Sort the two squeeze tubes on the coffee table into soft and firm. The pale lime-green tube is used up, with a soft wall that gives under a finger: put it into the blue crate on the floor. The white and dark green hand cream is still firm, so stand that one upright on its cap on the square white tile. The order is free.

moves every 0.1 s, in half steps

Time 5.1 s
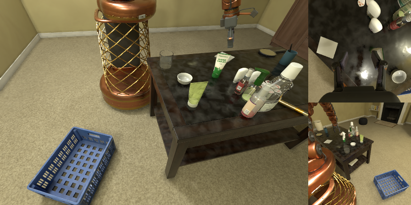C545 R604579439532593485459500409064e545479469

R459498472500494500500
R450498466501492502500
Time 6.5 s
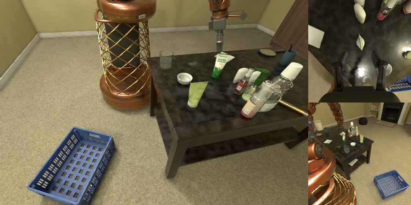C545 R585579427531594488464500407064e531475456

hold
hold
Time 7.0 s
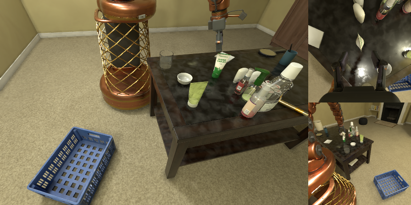C545 R585579427531594488463500407064e530475456

R514542493
R519562492
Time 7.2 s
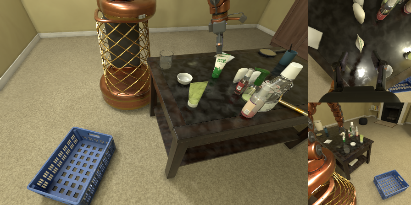C545 R586581426531594488464500407064e532479455

R519570492
R522566493
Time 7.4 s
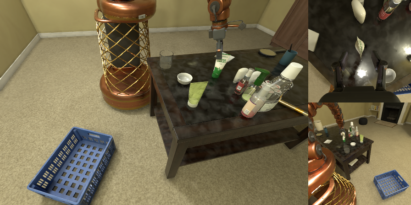C545 R589590425531594488464501407064e536486455

R519558492
R514546496
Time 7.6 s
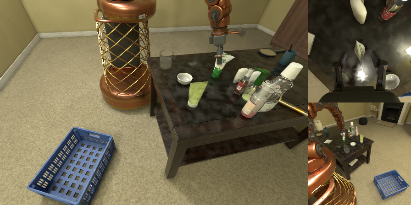C545 R591596424531594488463501407064e539492455

R509534496499500498460
R506520498499500498460
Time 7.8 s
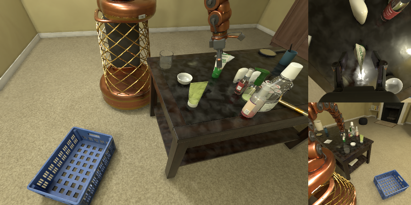C545 R592600424531594488464501407064e540496455

R502508499498500501460
R500502500498500501460
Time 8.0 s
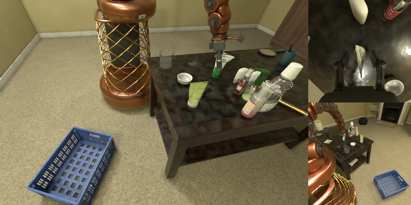C545 R592601424531594488464500407054e541497456

R500500500500502500460
R500500500500502500460
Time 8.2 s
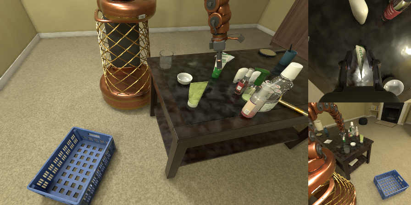C545 R592601424531594488463500407036e541497456

R500498500500500500463
hold
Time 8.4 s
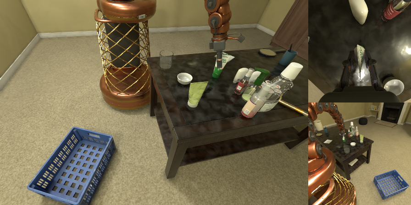C545 R593601424531594488463500407026e541497456

R499500498
hold
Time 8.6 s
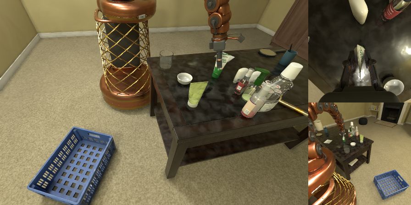C545 R593601423531594488463500407025e541497456

hold
hold
R501472502
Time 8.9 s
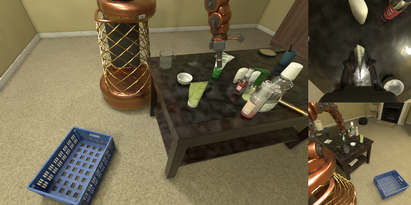C545 R593601423531594488463500407025e541497456

R506446508
R517430529500498500500
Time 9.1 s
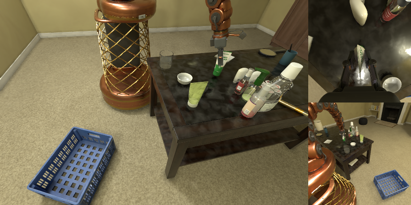C545 R593595424531594487463500407025e540492456

R531436554500496500500
R543450575500494500500
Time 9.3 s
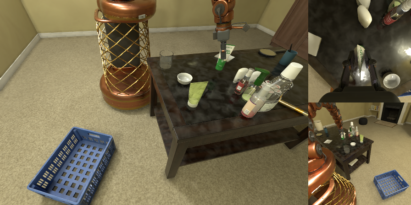C545 R595590427531594487464500407025e541486460

R548468586503492501500
R551486594503492501500
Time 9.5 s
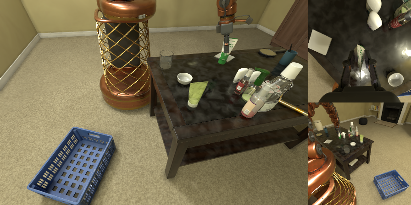C545 R601585438532594488467500406025e544483466

R551494594502494499500
R553500592500494500500
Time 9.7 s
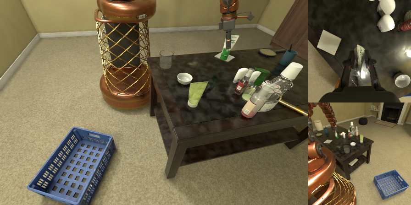C545 R607584448532594489469500405025e548482473

R553502592500492500500
R551506591500492500500
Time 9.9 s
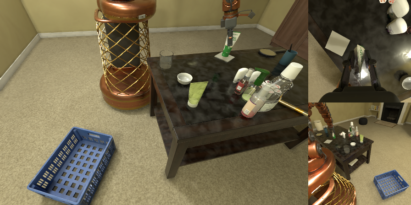C545 R612584458532594490471499404025e553482480

R549510590502492499500
R547516584502494499500
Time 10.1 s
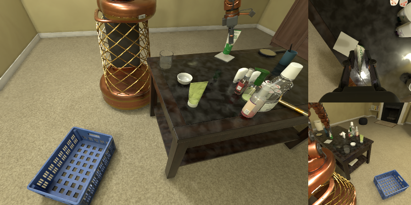C545 R618586467532594491474500403025e557484487

R541520576
R534526557499498498500
